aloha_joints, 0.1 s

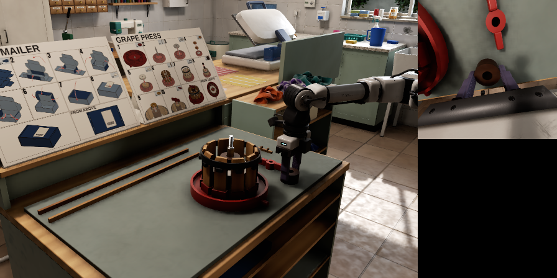R joints 65 89 -92 125 -92 88 -120, 634 -14 918, 0 1 -100, 0 -100 -1, 51. Torso joints 675. Base. Camera 182 882 1412, 60 -71 -37, -76 -65 2
[1.132, 1.557, -1.605, 2.184, -1.600, 1.543, -2.091, 0.46, 0.675, 0.000, 0.000, 0.000]

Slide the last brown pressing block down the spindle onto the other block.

[1.119, 1.573, -1.576, 2.178, -1.570, 1.557, -2.083, 0.37, 0.675, 0.000, 0.000, 0.000]
